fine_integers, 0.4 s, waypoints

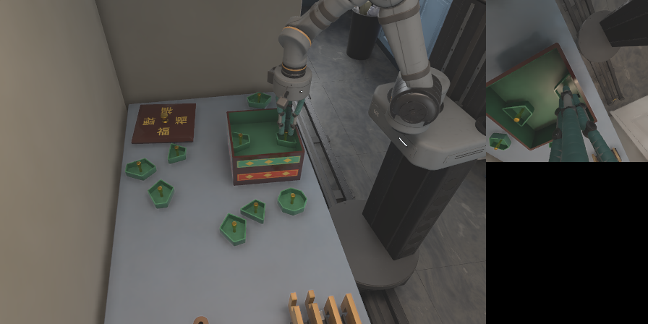R 408 -96 122, 1 0 -100, -100 -6 -1, 16. Base. Camera 792 654 856, -22 -65 -73, -95 31 0
40774,-9609,12233,-22817,21505,-38,1614,0,0,0

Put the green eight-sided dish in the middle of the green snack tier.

42140,-4639,16871,-22897,21407,-57,2820,-3,-21,0
